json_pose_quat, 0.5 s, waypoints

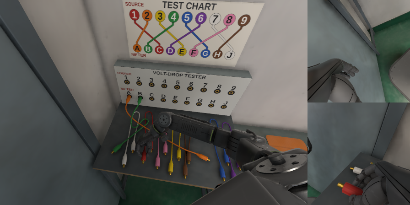R 402 -119 912, -42 24 -88, 49 87 0, 14, tips 13 26 104, 20 53 105, 5 53 105, -9 36 47, -18 35 43. L 124 222 793, -34 6 -94, -94 4 34, 81, tips 13 10 103, 18 -89 104, 3 -90 105, -11 -90 102, -24 -88 86. Base. Head -26 47. Camera 123 -35 1573, 61 -30 -73, -43 -90 0
{"right": {"position": [0.402, -0.119, 0.912], "rotation": [0.241, -0.247, -0.936, -0.062], "gripper": 0.014, "thumb": [0.013, 0.026, 0.104], "index": [0.020, 0.053, 0.105], "middle": [0.005, 0.053, 0.105], "ring": [-0.009, 0.036, 0.047], "little": [-0.018, 0.035, 0.043]}, "left": {"position": [0.124, 0.222, 0.793], "rotation": [0.103, 0.678, -0.714, -0.143], "gripper": 0.081, "thumb": [0.013, 0.010, 0.103], "index": [0.018, -0.089, 0.104], "middle": [0.003, -0.090, 0.105], "ring": [-0.011, -0.090, 0.102], "little": [-0.024, -0.088, 0.086]}, "base": [0.000, 0.000, 0.000], "head": [-0.449, 0.820]}

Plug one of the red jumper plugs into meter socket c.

{"right": {"position": [0.404, -0.135, 0.935], "rotation": [0.363, -0.468, -0.793, -0.145], "gripper": 0.001, "thumb": [0.014, 0.043, 0.098], "index": [0.018, 0.044, 0.102], "middle": [0.005, 0.045, 0.102], "ring": [-0.009, 0.036, 0.046]}}
